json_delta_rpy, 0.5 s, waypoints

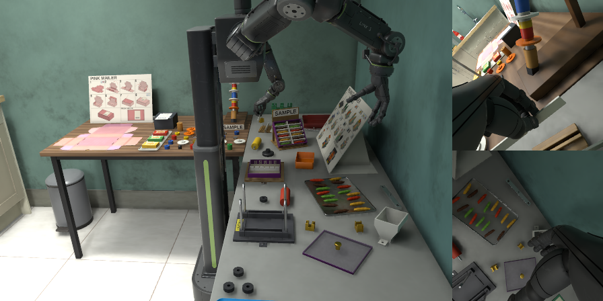R 421 -358 377, -70 -12 -71, 70 12 -71, 81, tips 13 -10 103, 18 89 104, 3 90 105, -11 90 102, -24 88 86. L 77 579 87, -6 1 -100, 100 -4 -6, 0, tips 13 -35 104, 21 -44 105, 6 -45 105, -8 -35 48, -18 -34 43. Base. Camera 177 -1492 716, -13 92 -37, 99 12 -6

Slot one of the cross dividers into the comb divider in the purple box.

{"right": {"position": {"x": -0.1, "y": -0.7, "z": -0.2}, "rotation": {"roll": 0.1, "pitch": 0.0, "yaw": 0.0}}, "left": {"position": {"x": -17.1, "y": -94.0, "z": 72.2}, "rotation": {"roll": -0.8, "pitch": 0.5, "yaw": 0.5}, "thumb": {"thumb_x": 4.7, "thumb_y": -30.0, "thumb_z": -18.1}, "index": {"index_x": -5.4, "index_y": 15.6, "index_z": -8.0}, "middle": {"middle_x": -2.4, "middle_y": 15.5, "middle_z": -9.5}, "ring": {"ring_x": -0.5, "ring_y": -0.6, "ring_z": -0.7}, "little": {"little_x": 0.0, "little_y": -1.1, "little_z": -1.1}}, "base": {"forward": -0.2, "left": 0.0, "turn_left": 0.0}}
